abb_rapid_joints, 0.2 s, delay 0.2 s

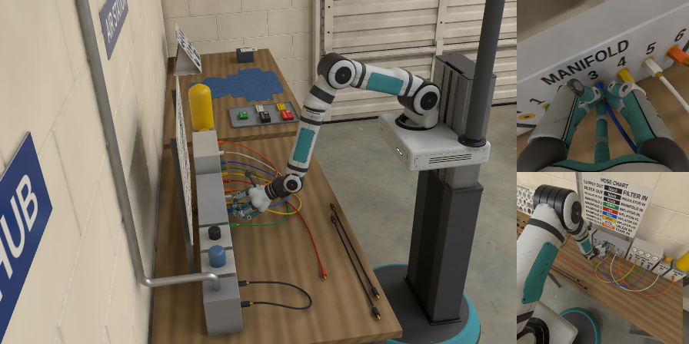R joints -12 60 103 31 -45 149, 743 54 63, 85 -20 -49, -53 -24 -81, 6, tips 0 -9 140, 10 -4 143, 9 8 143, -9 8 142, -11 -4 143. Torso joints 774. Base. Camera 805 1659 1118, -9 -87 -49, -99 13 -5
MoveAbsJ [-12.2,60.3,102.6,31.3,-45.3,149.1], vmax, fine, tool0;
g_MoveTo 6.0;
Set_thumb [0.0,-9.2,139.8];
Set_index [10.5,-3.8,143.2];
Set_middle [9.2,7.6,142.7];
Set_ring [-8.7,8.1,142.4];
Set_little [-10.5,-3.7,143.2];
Set_torso [774.3];
Set_base [0.0,0.0,0.0];

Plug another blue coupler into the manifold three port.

MoveAbsJ [-12.3,59.9,104.2,30.3,-47.1,150.3], vmax, fine, tool0;
g_MoveTo 27.6;
Set_thumb [0.0,-27.2,145.6];
Set_index [24.5,-8.2,145.3];
Set_middle [14.8,20.9,145.7];
Set_ring [-15.3,20.4,145.4];
Set_little [-24.6,-8.0,145.2];
Set_base [0.6,0.0,0.0];
